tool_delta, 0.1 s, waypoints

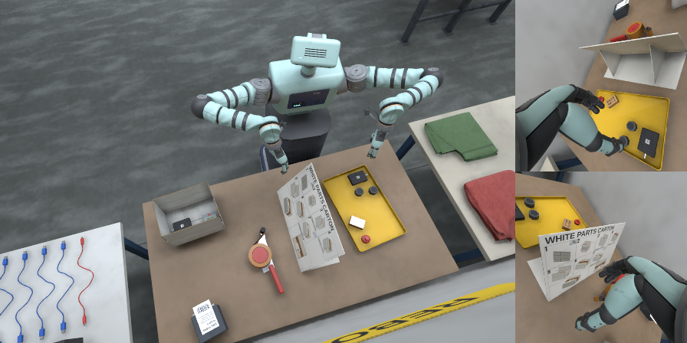R 67 1128 580, -9 98 15, 51 18 -84, 71, tips 12 -3 104, 18 81 105, 3 81 105. L 462 1128 647, 3 99 17, 21 -17 96, 57, tips 13 -4 105, 18 -74 106, 4 -74 106. Base. Camera 1480, -2 90 43, 100 2 0

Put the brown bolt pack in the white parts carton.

R499500500500500500501t500499500i500502499m500500500 L501499500500499500499t500501500i500500500m500499500 B499548505
